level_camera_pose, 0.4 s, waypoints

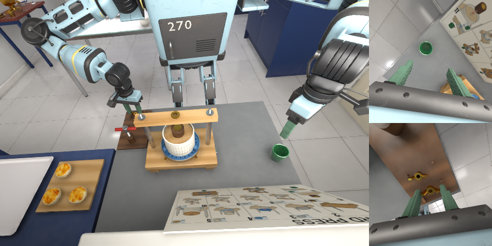R -279 563 541, 0 100 1, -98 0 22, 42. L 290 407 300, 0 100 0, -81 0 -58, 78. Base. Camera 1340, -6 77 63, 100 8 0
R430641385500600501402500522042 L572602325500600500419500442078 B500500500

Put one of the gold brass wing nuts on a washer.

R448619375500600501402500481032 L573602325
